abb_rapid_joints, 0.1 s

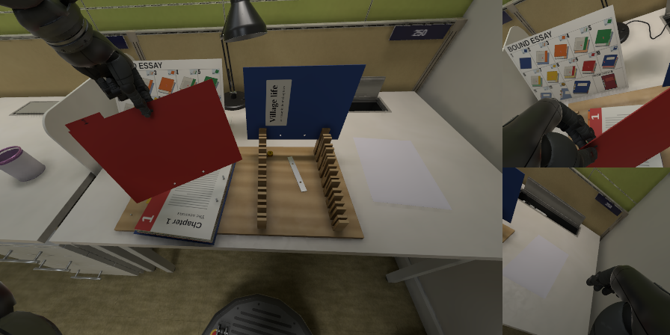R joints 36 105 18 98 105 -93 12, 370 -478 384, 0 0 -100, 100 0 0, 96, tips 15 -12 123, 21 106 124, 4 106 125, -13 107 122, -28 104 102. L joints 141 67 -97 111 97 -100 78, 438 308 300, -14 -27 -95, -83 -49 27, 0, tips 15 -40 124, 24 -52 125, 6 -52 125, -10 -43 56, -22 -42 51. Torso joints 173. Base. Head 13 40. Camera 163 18 499, 62 17 -76, 22 -98 -4
T_ROB_R: MoveAbsJ [35.6,104.6,17.9,98.1,105.0,-93.5,12.5], vmax, fine, tool0;
T_ROB_R: g_MoveTo 96.0;
T_ROB_R: Set_thumb [14.9,-12.0,123.1];
T_ROB_R: Set_index [21.1,105.6,124.2];
T_ROB_R: Set_middle [3.9,106.3,125.3];
T_ROB_R: Set_ring [-12.5,106.7,121.6];
T_ROB_R: Set_little [-28.2,104.4,102.2];
T_ROB_L: MoveAbsJ [140.9,66.9,-96.5,110.5,96.9,-100.0,77.5], vmax, fine, tool0;
T_ROB_L: g_MoveTo 0.0;
T_ROB_L: Set_thumb [15.0,-40.4,124.2];
T_ROB_L: Set_index [23.7,-51.6,124.8];
T_ROB_L: Set_middle [5.9,-51.7,124.9];
T_ROB_L: Set_ring [-10.0,-42.6,55.8];
T_ROB_L: Set_little [-21.7,-41.6,50.9];
Set_torso [172.6];
Set_base [0.0,0.0,0.0];
Set_head [12.7,39.7];

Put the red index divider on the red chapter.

T_ROB_L: MoveAbsJ [139.4,68.0,-96.8,106.6,101.4,-102.3,86.0], vmax, fine, tool0;
T_ROB_L: g_MoveTo 0.4;
T_ROB_L: Set_thumb [17.1,-59.2,116.2];
T_ROB_L: Set_index [21.4,-42.9,121.1];
T_ROB_L: Set_middle [5.4,-43.1,120.2];
T_ROB_L: Set_ring [-10.3,-42.1,55.9];
T_ROB_L: Set_little [-21.2,-41.2,51.7];
Set_base [-0.1,0.2,0.0];
Set_head [12.8,39.8];
